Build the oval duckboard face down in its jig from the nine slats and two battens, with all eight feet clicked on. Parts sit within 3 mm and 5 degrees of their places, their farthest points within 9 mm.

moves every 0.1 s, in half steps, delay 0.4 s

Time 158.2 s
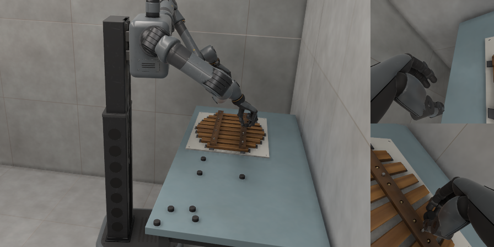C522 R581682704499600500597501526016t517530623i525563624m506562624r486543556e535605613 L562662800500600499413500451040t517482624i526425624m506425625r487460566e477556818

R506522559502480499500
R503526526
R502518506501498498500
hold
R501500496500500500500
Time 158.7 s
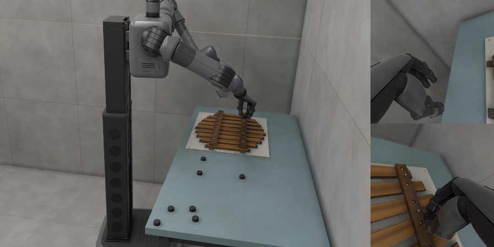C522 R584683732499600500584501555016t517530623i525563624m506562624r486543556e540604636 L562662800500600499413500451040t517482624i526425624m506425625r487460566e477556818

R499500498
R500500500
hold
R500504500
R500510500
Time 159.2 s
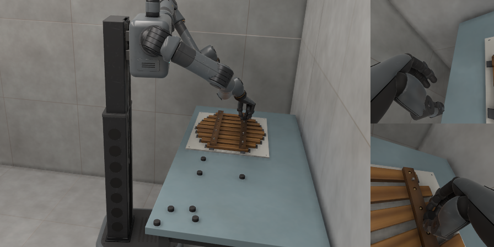C522 R584687736500600500581500558016t517530623i525563624m506562624r486543556e539606640 L562662800500600499413500451040t517482624i526425624m506425625r487460566e478556818

R500512500t500507499
R500510500
R500508500
R500506500t500505499i500497499
R500506500t500502500i500499500m500499500
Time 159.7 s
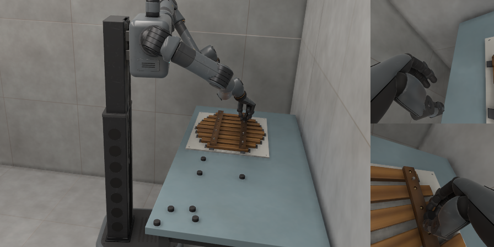C522 R584688736500600500581500558016t517530623i525563624m506562624r486543556e538607640 L562662800500600499413500451040t517482624i526425624m506425625r487460566e478556818

Rt500499500i500501500m500501500
R500500500i500502500m500502500
R499494498t500498500i500502500m500502500
R499484498t500498500i500503500m500503500
R502476501t500495500i500505500m500506500r500499502
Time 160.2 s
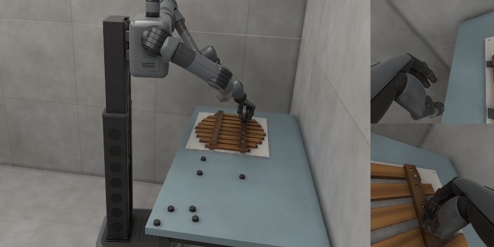C522 R584690736500600500581500558017t516529624i525563624m506562625r486543556e538608641 L562662800500600499413500451040t517482624i526425624m506425625r487460566e478556818

R510480507r500499505
R520488513r500499505
R526496518i500502500r500499505
R526500518i500501500r500499505
R515508510r500499504
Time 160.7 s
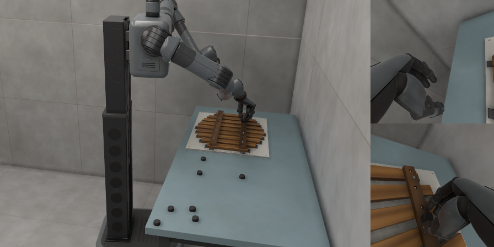C522 R584687736500600500581500558024t516526624i525567625m506567625r486543556e538607640 L562662800500600499413500451040t517482624i526425624m506425625r487460566e478556818

R504516501r500499504e499502511
R498520499
R499526496t501500500
hold
R501524498
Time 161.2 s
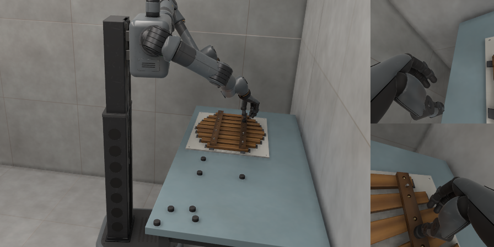C522 R590687740500600500581500558031t516523624i526570625m506570625r487541565e538606646 L562662800500600499413500451040t517482624i526425624m506425625r487460566e478556818

Rt502498501
hold
R499520496
R499498496
R502474491
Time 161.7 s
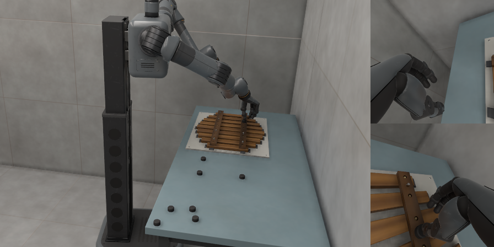C522 R590687740500600500581500558030t516524623i526570625m506570625r487540567e538606648 L561662800500600500413500451040t517482624i526425624m506425625r487460566e478556818

R506464461
R504470424t499500500e512476418
R505484397t499501500e507478405
R504496387e495482402 L501498496
R503504385e487484402 L501500498
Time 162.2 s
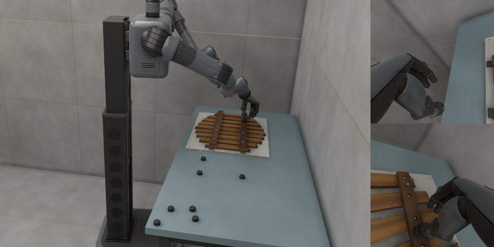C522 R590686739499600499581501558031t517523624i526570625m506570625r487540567e539605645 L562662800500600499413500451040t517482624i526425624m506425625r487460566e477557818

R500506388e481484408
R497506391e476482413 L499500502
R494504390e471478417
R492502390e465476420
R490504389e461478426
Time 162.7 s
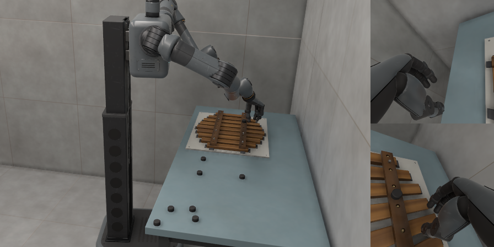C522 R592682713500600500581500558031t517523624i526570625m506570625r487540567e540599620 L562662800500600499413500451040t517482624i526425624m506425625r487460566e478557818

R488506389e457474429
R486504390
R482504391
R478504390
R476506390
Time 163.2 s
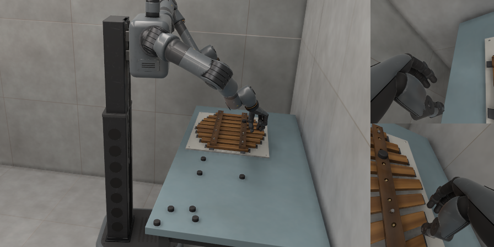C522 R590683683500600500581500558031t517523624i526570625m506570625r487540567e531594597 L562662800500600499413500451040t517482624i526425624m506425625r487460566e477556818

R474506393
R472506392
R468506393
R464506394
R462504394
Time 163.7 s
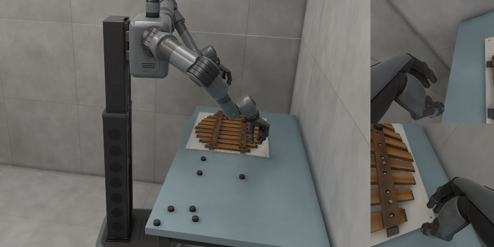C522 R585684652500600501582500558031t517523624i526570625m506570625r487540567e516587580 L562662800500600499413500451040t517482624i526425624m506425625r487460566e477556818

R460506395
R457506398
R456506400
R453506399
R449506400
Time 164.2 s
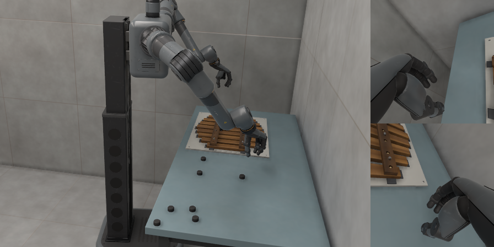C522 R577685626499600501582500558031t517523624i526570625m506570625r487540567e501579570 L562662800500600499413500451040t517482624i526425624m506425625r487460566e477556818

R446506403
R445508405
R442508404
R441506406
R437506409
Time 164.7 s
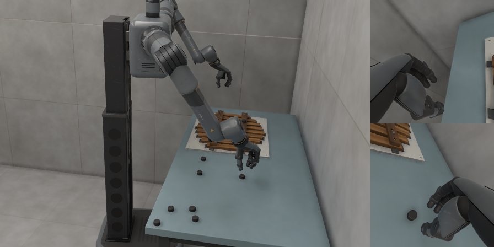C522 R565687598499600501582500558031t517523624i526570625m506570625r487540567e488573566 L562662800500600499413500451040t517482624i526425624m506425625r487460566e477556818

R436506410
R432508411
R430508414
R428506414
R429506416
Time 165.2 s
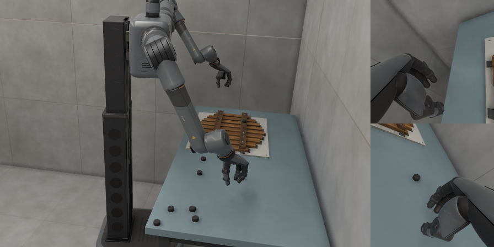C522 R548689569499600501582500557031t517523624i526570625m506570625r487540567e480569565 L562662800500600499413500451040t517482624i526425624m506425625r487460566e477556818

R427508417
R429508422
R436508433
R452510453
R471512471
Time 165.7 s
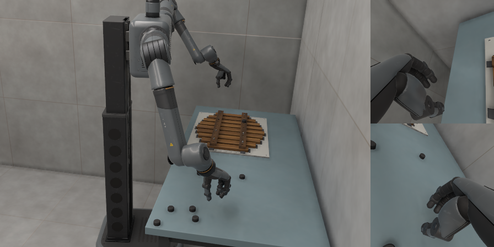C522 R529690545499600501582500557031t517523624i526570625m506570625r487540567e477571565 L562662800500600499413500451040t517482624i526425624m506425625r487460566e477556818

R489508489
R498502499
hold
hold
R500512500
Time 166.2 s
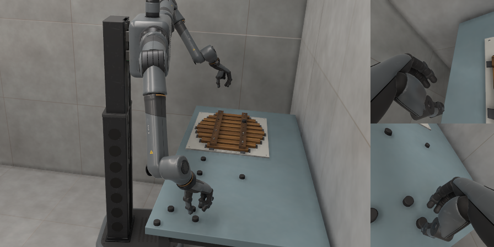C522 R514693529499600502582500557031t517523624i526570625m506570625r487540567e475578565 L562662800500600499413500451040t517482624i526425624m506425625r487460566e477556818

R500522500
R500528500
R502526499t500504500i500498500m500497500
R500522500t500506500i500495500m500495500
R500516500t500506500m500495500
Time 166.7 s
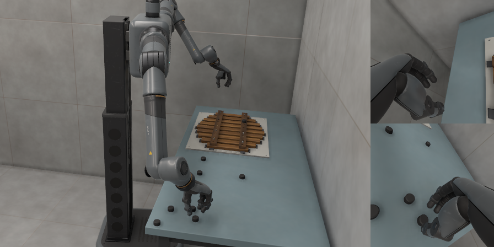C522 R513694529499600501582500557031t517523624i526570625m506570625r487540567e475580565 L562662800500600499413500451040t517482624i526425624m506425625r487460566e477556818

Rt500505500i500495500m500495500
R500502500t500502499i500499500m500499500
Rt500508498i500497499m500496499r500500498
R500500500t501513496i500495498m500494497r500500497
R501488502i500494499
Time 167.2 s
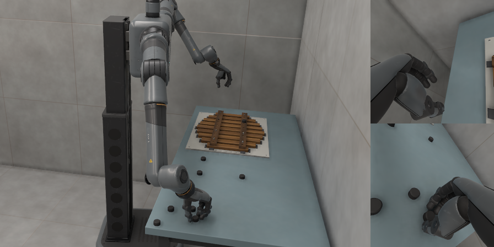C522 R514700529499600502582500557022t517528624i525567625m506566625r487540567e476586565 L562662800500600499413500451040t517482624i526425624m506425625r487460566e477556818

R502472506500498500500r500500497
R512458530500490500500m500495498r500500497
R523452562500484500500
R532464586500478500500t501509498r500500497
R540480599502476499500t501508498m500496499
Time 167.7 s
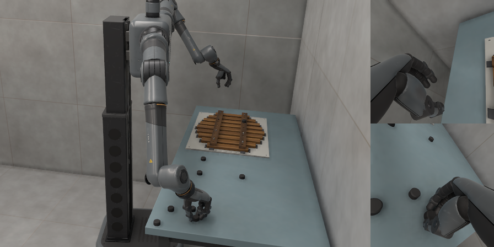C522 R513700529499600501582500557016t517532623i525564624m506563624r487540564e476585565 L562662800500600499413500451040t517482624i526425624m506425625r487460566e477556818

R541490603502474501500t501507498i500496499r500500497
R540492601501474502500i500497499r500501497
R541492603500476500500t501506499m500497499
R539492603502476499500
R540492607502476499500r500501499
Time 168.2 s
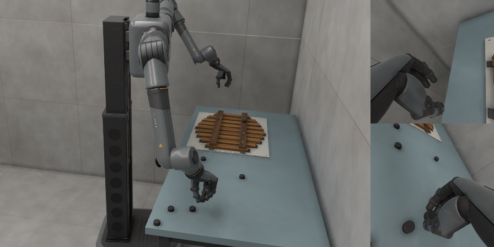C522 R520690547499600501572500569016t517531623i525564625m506564624r487540560e475570565 L562662800500600499413500451040t517482624i526425624m506425625r487460566e477556818

R540494605502478499500t500506498
R541494603502478499500t500505498i500498499r500501500
R540494601502478499500t500504499m500498499e532514502
R541494603500480500500t501505499r500500501
R542492605500480500500t501508498i500496499m500496498
